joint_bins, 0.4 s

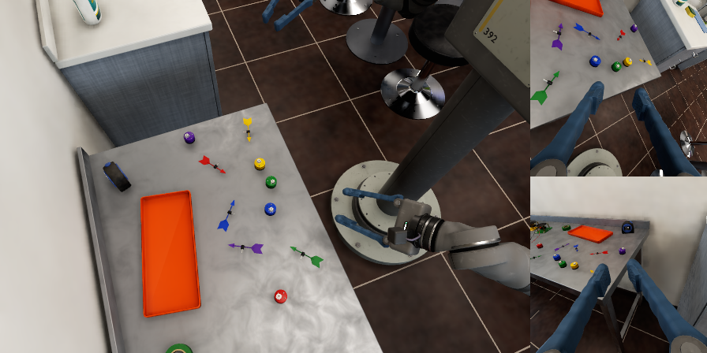R joints -21 24 45 128 -115 71 -62, 440 -431 198, 90 36 -25, 38 -92 4, 26. L joints 31 49 -35 117 -117 61 -5, 536 113 164, 39 -75 -53, -61 -64 46, 44. Camera 828 273 884, -21 -38 -90, -89 45 1

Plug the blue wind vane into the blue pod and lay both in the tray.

161 138 68 123 74 128 164 54 166 94 92 103 66 173 187 90
